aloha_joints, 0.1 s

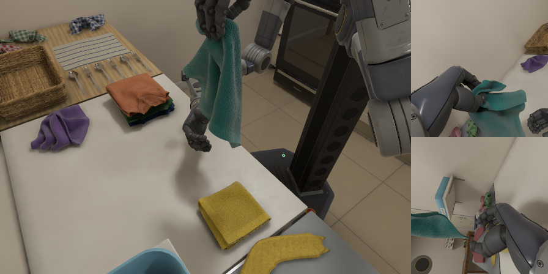R joints -31 27 -6 58 105 -47 14, 430 261 947, -44 83 35, 79 54 -29, 40, tips 15 19 124, 21 74 126, 4 74 125, -13 75 122, -28 76 109. L joints 69 88 -30 115 73 -101 33, 434 307 1231, 36 0 -93, -93 -2 -36, 1, tips 19 -42 122, 21 -59 127, 5 -56 126, -12 -50 122, -27 -50 109. Torso joints 559. Base. Camera 516 735 1415, -11 -69 -71, -99 16 0
[1.204, 1.539, -0.522, 2.008, 1.281, -1.766, 0.584, 0.01, 0.019, -0.042, 0.122, 0.021, -0.059, 0.127, 0.005, -0.056, 0.126, -0.012, -0.050, 0.122, -0.027, -0.050, 0.109, -0.544, 0.469, -0.110, 1.021, 1.837, -0.828, 0.250, 0.41, 0.015, 0.019, 0.124, 0.021, 0.074, 0.126, 0.004, 0.074, 0.125, -0.013, 0.075, 0.122, -0.028, 0.076, 0.109, 0.559, 0.000, 0.000, 0.000]

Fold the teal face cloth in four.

[1.220, 1.544, -0.522, 2.007, 1.296, -1.757, 0.581, 0.00, 0.021, -0.079, 0.099, 0.019, -0.030, 0.113, 0.005, -0.042, 0.119, -0.012, -0.048, 0.121, -0.027, -0.050, 0.109, -0.568, 0.462, -0.096, 1.011, 1.876, -0.809, 0.231, 0.41, 0.015, 0.019, 0.124, 0.021, 0.074, 0.126, 0.004, 0.074, 0.125, -0.013, 0.075, 0.122, -0.028, 0.077, 0.109, 0.559, 0.000, 0.000, 0.000]
